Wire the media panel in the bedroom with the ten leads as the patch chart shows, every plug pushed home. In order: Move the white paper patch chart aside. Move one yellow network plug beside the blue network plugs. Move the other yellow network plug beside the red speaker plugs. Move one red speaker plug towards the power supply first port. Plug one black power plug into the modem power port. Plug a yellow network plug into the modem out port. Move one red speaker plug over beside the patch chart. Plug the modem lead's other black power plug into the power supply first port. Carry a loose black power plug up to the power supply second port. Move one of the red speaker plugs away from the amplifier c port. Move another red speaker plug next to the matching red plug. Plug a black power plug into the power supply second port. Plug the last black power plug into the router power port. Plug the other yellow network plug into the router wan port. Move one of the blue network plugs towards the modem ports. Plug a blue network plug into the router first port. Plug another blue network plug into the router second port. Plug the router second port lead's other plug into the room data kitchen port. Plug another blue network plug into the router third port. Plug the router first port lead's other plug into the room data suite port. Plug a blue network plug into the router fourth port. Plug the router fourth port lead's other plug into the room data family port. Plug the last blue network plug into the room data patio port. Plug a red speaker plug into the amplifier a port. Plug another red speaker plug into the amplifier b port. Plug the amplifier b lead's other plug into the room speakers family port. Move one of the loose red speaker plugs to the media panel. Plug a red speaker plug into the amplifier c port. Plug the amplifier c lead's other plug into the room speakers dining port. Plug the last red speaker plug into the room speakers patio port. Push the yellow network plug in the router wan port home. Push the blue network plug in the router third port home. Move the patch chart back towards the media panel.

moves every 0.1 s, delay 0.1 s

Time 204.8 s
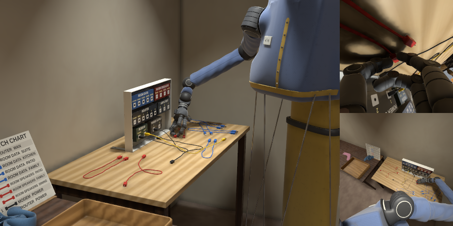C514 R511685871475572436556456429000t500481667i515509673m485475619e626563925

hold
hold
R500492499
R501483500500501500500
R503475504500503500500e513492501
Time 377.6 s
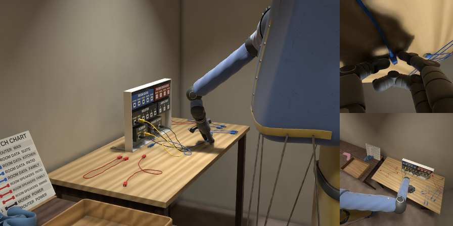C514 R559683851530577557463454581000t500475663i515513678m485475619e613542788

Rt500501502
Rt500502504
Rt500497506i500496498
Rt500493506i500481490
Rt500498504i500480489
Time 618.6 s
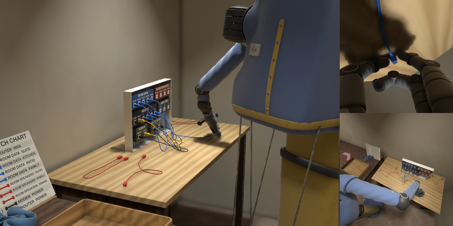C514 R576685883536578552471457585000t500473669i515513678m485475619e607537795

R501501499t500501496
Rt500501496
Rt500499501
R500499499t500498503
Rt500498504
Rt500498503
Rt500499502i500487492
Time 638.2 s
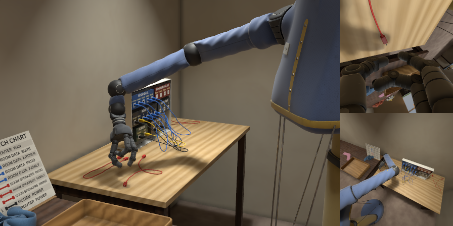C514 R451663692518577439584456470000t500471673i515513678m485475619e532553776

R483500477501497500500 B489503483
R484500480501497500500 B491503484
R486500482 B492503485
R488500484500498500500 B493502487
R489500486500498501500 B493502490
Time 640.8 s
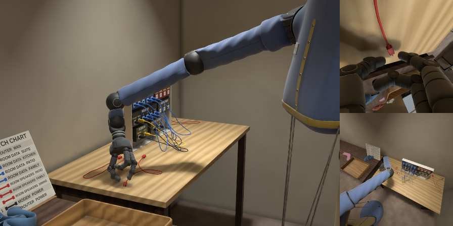C514 R450677690518577439585456470006t500465672i515513678m485475619e533562759

hold
hold
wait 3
R501505500
R502510501
R502512500
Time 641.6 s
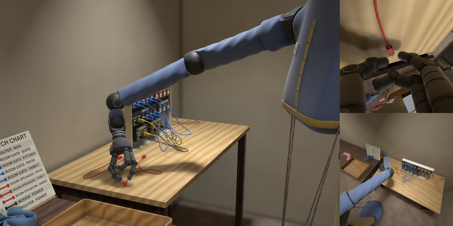C514 R451679690518577439585456470000t500472670i515513678m485475619e533563758

R502511500
R502509500
R502506500
R501503499
Rt500502496
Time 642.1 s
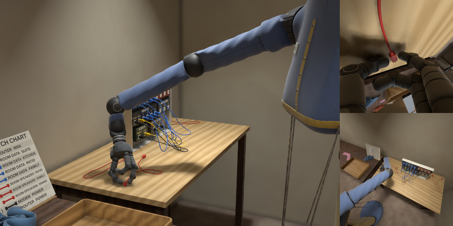C514 R451683691518577439585456470000t500473669i515513678m485475619e532564757

Rt500500496
Rt500498496
Rt500499500
R501500498500501500500t500500502
Rt500500504
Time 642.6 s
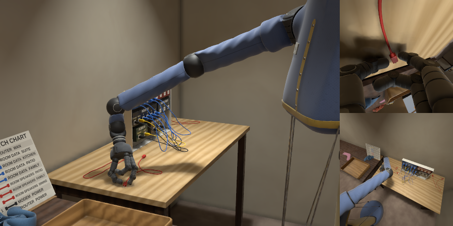C514 R451684691518577439585456470000t500473665i515513678m485475619e532565757

hold
Rt500500502
Rt500501500
Rt500501497
Rt500501496i500489494
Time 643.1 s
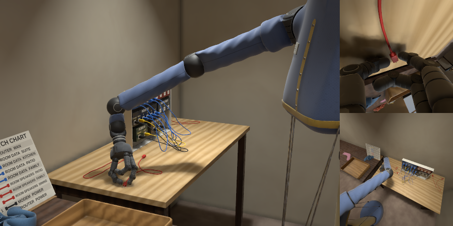C514 R451684691517577439585457469000t500475668i515513678m485475619e533565757

Rt500499495i500480489
Rt500498502i500478488
Rt500498504i500477486
Rt500502504i500478485
Rt500505502i500478484
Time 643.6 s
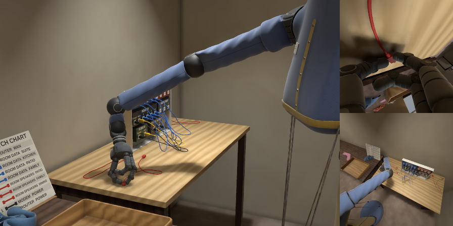C514 R451683691518577439584456469000t500471667i515499671m485475619e533565757

Rt500509500i500478484
Rt500513497
Rt500515494
hold
hold
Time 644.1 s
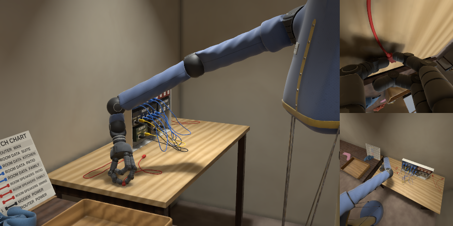C514 R451683691517577439585457469000t500473668i515500671m485475619e533565757

hold
R504492501500502500500
R506482504499505501500
R508470508498507503500
R510462510497508504500
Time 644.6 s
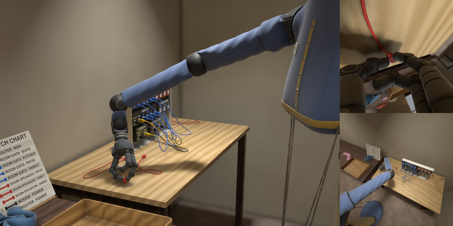C514 R452679692514577438583457465000t500473667i515500671m485475619e536564762

R510453513496510504500
R512448514495511504500
R512445515495511504500
R511444516495511504500e543478537
R509444517495510503500
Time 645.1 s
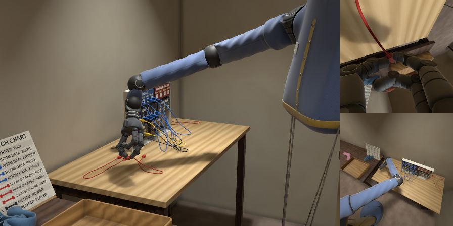C514 R457650700494573432578461451000t500473667i515500671m485475619e563554788

R509444517494509503500
R509445517494509503500
R509445518495509502500
R509445518495509502500
R509445517495509503500
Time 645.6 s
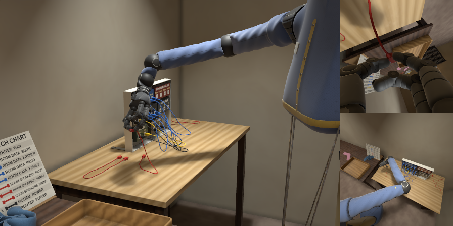C514 R461621710479567429571461441000t500473667i515500671m485475619e583542802

R509445517495508503500
R509445517495508503500
R509445517495509502500
R509445517495509502500
R509445517495508503500
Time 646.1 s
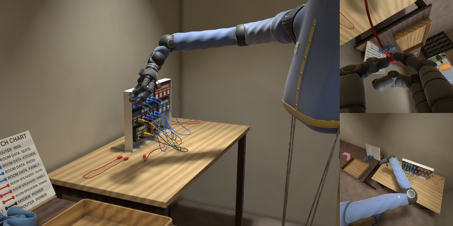C514 R465595718466561429563459434000t500473667i515500671m485475619e599531809

R509445517495508503500
R509446517495509503500
R509446516495509503500
R509445516495508503500
R509445517495508503500
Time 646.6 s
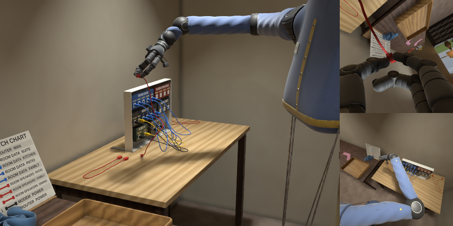C514 R469566728451554431554457428000t500473667i515500671m485475619e617518813

R509445517495509503500e532481502
R510446517496509502500
R513444518496509503500
R516445521496509503500
R520451522497509502500
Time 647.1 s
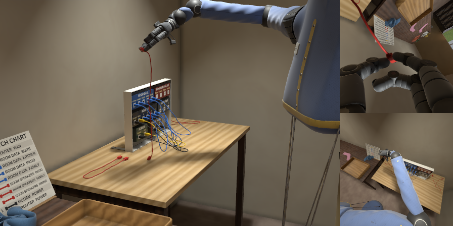C514 R474537738438546436544454423000t500473667i515500671m485475619e634507814

R523453524498509502500
R527456525498509502500
R529458526499509502500e545486493
R528464524499508501500
R524470520499506501500
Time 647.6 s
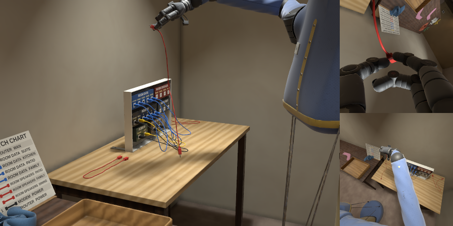C514 R488512753426542447531452418000t500473667i515500671m485475619e659497811

R518477515500505501500
R513482512500504501500
R510487508500503500500
R507491505500502500500
R505495502
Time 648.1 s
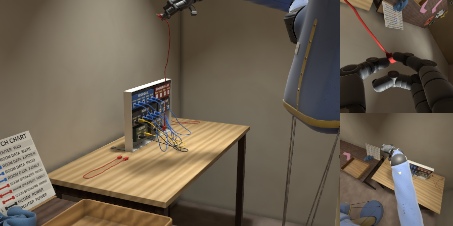C514 R494503760422541453526452416000t500473667i515500671m485475619e668494809

hold
hold
R501500498
hold
hold
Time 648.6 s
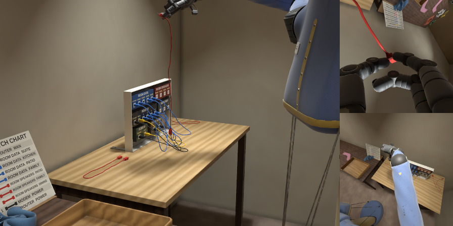C514 R495502760422541453526452416000t500473667i515500671m485475619e669494808

hold
R502499498
hold
hold
hold
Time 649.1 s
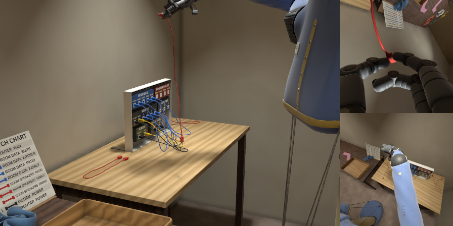C514 R495502760422541453526452416000t500473667i515500671m485475619e669494808

hold
hold
hold
R502500498
hold
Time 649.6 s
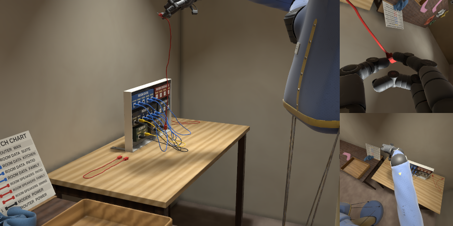C514 R495502760422541453526452416000t500473667i515500671m485475619e669494808

hold
hold
hold
hold
hold
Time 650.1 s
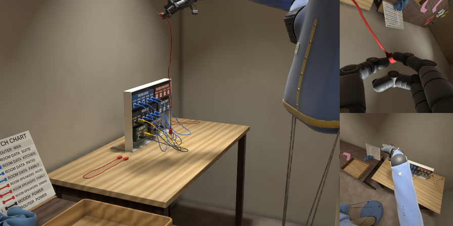C514 R495502760422541453526452416000t500473667i515500671m485475619e669494808

hold
hold
hold
hold
hold
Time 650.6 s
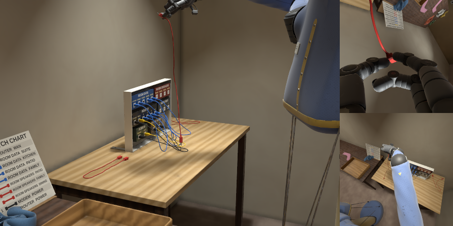C514 R495502760422541453526452416000t500473667i515500671m485475619e669494808

hold
hold
hold
hold
hold
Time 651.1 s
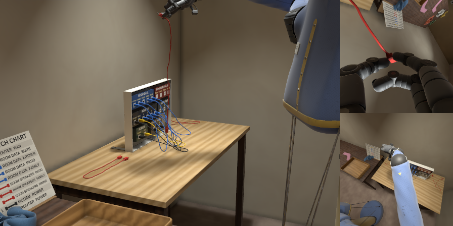C514 R495502760422541453526452416000t500473667i515500671m485475619e669494808

hold
hold
hold
hold
hold
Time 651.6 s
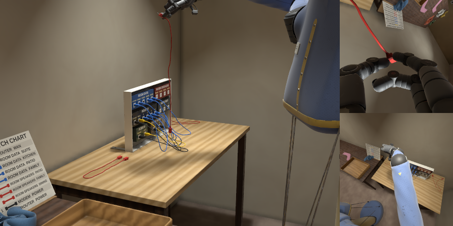C514 R495502760422541453526452416000t500473667i515500671m485475619e669494808

hold
hold
hold
hold
hold
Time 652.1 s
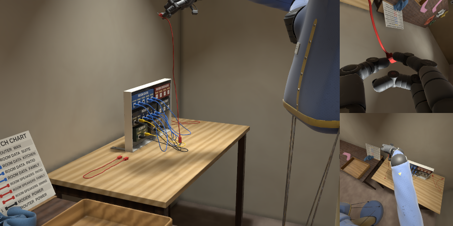C514 R495502760422541453526452416000t500473667i515500671m485475619e669494808

hold
hold
hold
hold
R502500500
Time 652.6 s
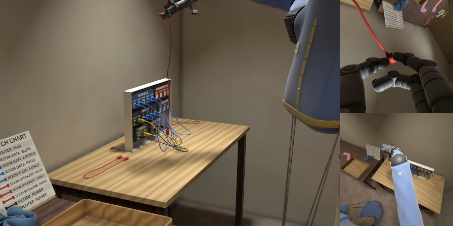C514 R495502760422541453526452416000t500473667i515500671m485475619e669494808

R507500509500501500500
R514500521
R522499534500502500500
R526499544500502500500
R528499547500502500500
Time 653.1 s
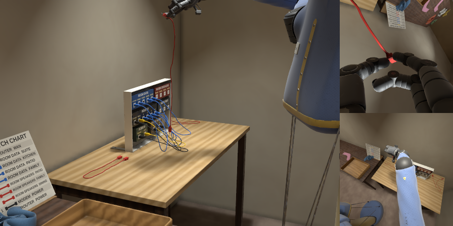C514 R502502774421541455523452416000t500473667i515500671m485475619e680491805

R527500548500502500500
R527501548500503500500e524496489
R526501548501503500500e521499491
R526500548501503500500e518495491
R526500548500503500500e514494492
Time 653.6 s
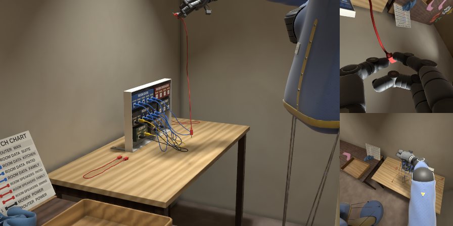C514 R515502797419541458520452415000t500473667i515500671m485475619e691490800

R527500548500503500500
R527500547
R527500547500503499500
R526501547500503499500
R526502547501503500500
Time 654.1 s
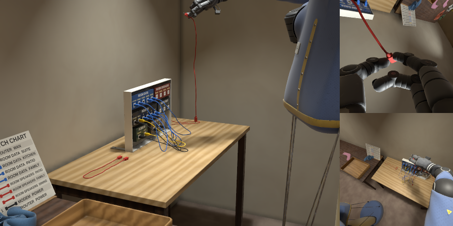C514 R531502826417541462516451414000t500473667i515500671m485475619e699485795

R526503548501503500500
R526503548
R526505547500502500500
R526506547500503500500
R526506547500503500500
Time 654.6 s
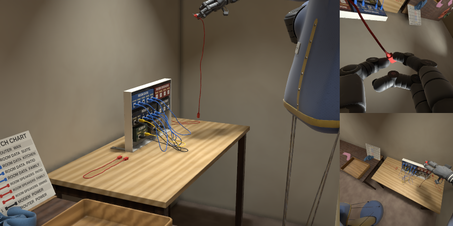C514 R545504852415540465513451413000t500473667i515500671m485475619e700482794

R526507547500503499500
R525507547
R525507547501502500500
R525507547501503500500
R526507547500503499500
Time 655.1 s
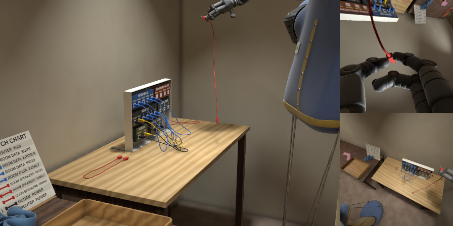C514 R559508878414540469509452413000t500473667i515500671m485475619e693478796

R526507546500503499500
R525510546
R524515544501502500500
R517529533501501499500
R509543521
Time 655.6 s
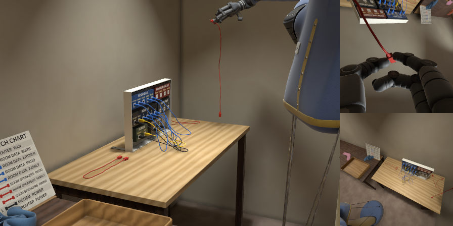C514 R572513900413541471506452413000t500473667i515500671m485475619e683478800

R501552508501500498500
R494554498501500497500
R487552490501500495500
R481550486501501494500
R476549484502503494500
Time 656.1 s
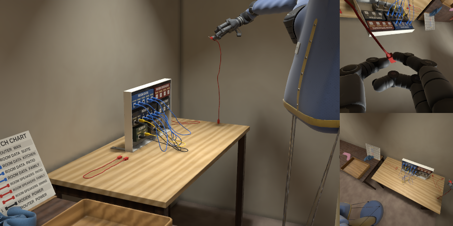C514 R569540903416545471505452412000t500473667i515500671m485475619e678487805

R474548483502504494500
R474546483501505493500
R474546483501505493500
R474546482502505494500
R474546481502505494500
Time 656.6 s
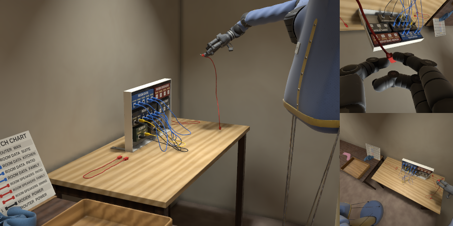C514 R556565895419554478493454412000t500473667i515500671m485475619e679494806

R475545480501506494500
R476546479501508494500
R477546477501510494500
R478545476501511494500
R479545474502513494500
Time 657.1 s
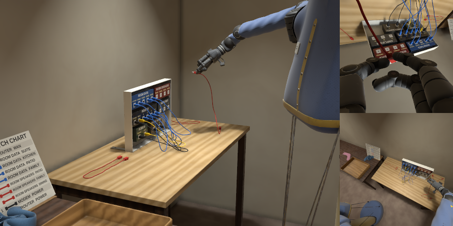C514 R541593884423563491475457414000t500473667i515500671m485475619e679502807

R480545473502514494500
R481544472501515494500
R481545472501515494500
R480545472501516494500e483513506
R478545472501516495500e475514508
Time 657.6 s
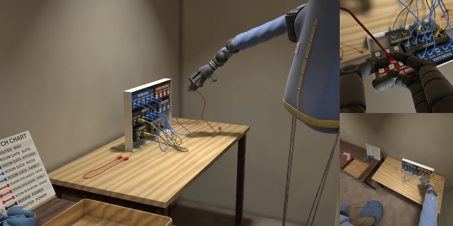C514 R531617871431571511448462423000t500473667i515500671m485475619e675507808

R474543475501515495500e466513510
R469538481501513495500e457511511
R460525495501510496500e450512511
R453512508501506497500e445513510
R451509517
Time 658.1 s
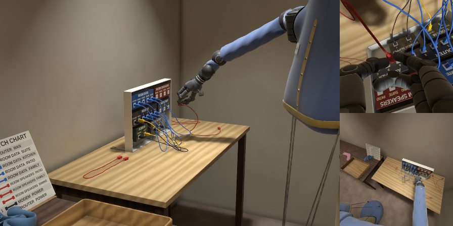C514 R515633865439575525432467434000t500473667i515500671m485475619e660513812

R457515517
R471522513
R484526507
R494523503
R498516501
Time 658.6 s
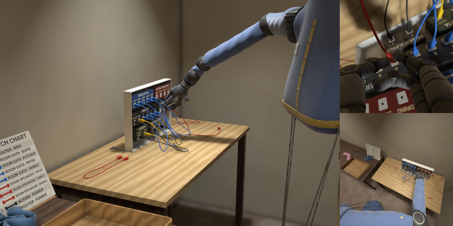C514 R497644872440576525431468435000t500473667i515500671m485475619e634518814

R501507500
R501502499
hold
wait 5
R501499500
hold
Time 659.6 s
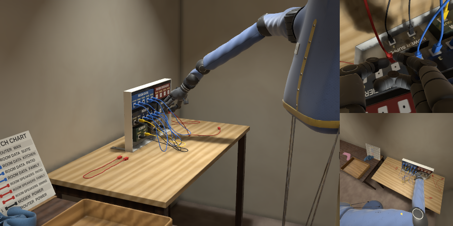C514 R497646873440576526431468435000t500473667i515500671m485475619e632518814

hold
hold
R500498500501501500500
R498497502502502499500
R496497503502502499500
R496497503502502499500
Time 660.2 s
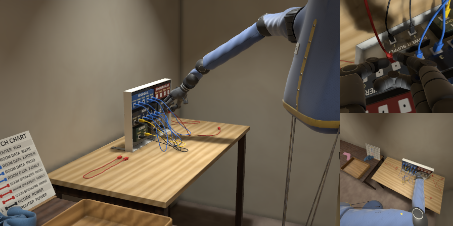C514 R497646874441576528430469435000t500473667i515500671m485475619e631518814

R497497503
R499497502502501500500
R500498501
hold
hold
